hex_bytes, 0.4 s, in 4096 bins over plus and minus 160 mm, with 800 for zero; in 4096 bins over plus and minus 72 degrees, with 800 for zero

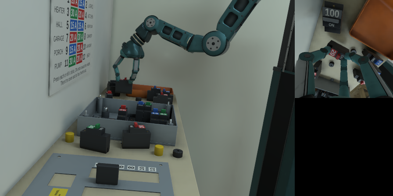R -55 211 1213, -2 100 0, 100 2 -5, 27, tips 0 -47 154, 8 5 153, -8 5 153. Base. Camera 300, 2 23 97, 100 -10 0

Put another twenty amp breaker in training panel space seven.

6A68415587F27F6674EA8800800800800800800800800800800800800
